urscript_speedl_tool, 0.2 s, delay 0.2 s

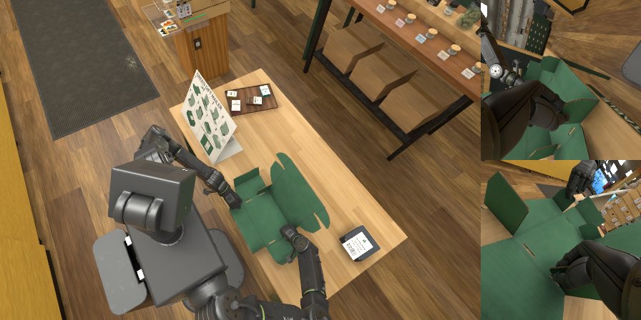R 226 1188 195, 10 99 6, -57 1 82, 0, tips 12 34 104, 18 44 105, 4 43 104, -10 41 102, -23 40 92. L 1 1157 337, 36 91 20, -49 0 87, 0, tips 13 -32 104, 20 -41 105, 6 -42 104, -8 -35 47, -18 -35 43. Base. Camera 1219, 1 90 44, 100 -1 0

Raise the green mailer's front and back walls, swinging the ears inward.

speedl(in_tool([0.001, -0.006, 0.007, 0.00, 0.00, 0.00]), a=5) # right
rq_move(255) # right
set_thumb([0.005, 0.001, -0.001]) # right
set_index([0.000, 0.000, 0.000]) # right
set_middle([0.000, 0.000, 0.000]) # right
set_ring([0.000, 0.000, 0.000]) # right
set_little([0.000, 0.000, 0.000]) # right
speedl(in_tool([-0.024, 0.000, 0.006, 0.01, 0.42, -0.01]), a=5) # left
rq_move(255) # left
set_thumb([0.000, 0.000, 0.000]) # left
set_index([0.000, 0.000, 0.000]) # left
set_middle([0.000, 0.000, 0.000]) # left
set_ring([0.000, 0.000, 0.000]) # left
set_little([0.000, 0.000, 0.000]) # left
set_base([0.000, 0.000, 0.00])
